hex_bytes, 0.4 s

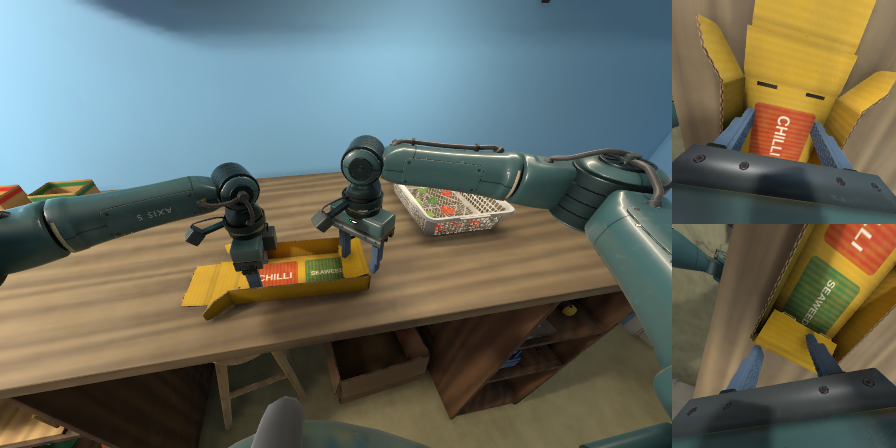R 48 364 357, 3 100 -2, -77 3 64, 60. L -157 402 348, 1 100 0, -14 0 99, 78. Base. Head -10 38. Camera 416, 0 61 79, 100 0 0

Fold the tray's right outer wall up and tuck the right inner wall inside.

7DF8568A5C3F7F078A7448008008008008008004A1800800800800800
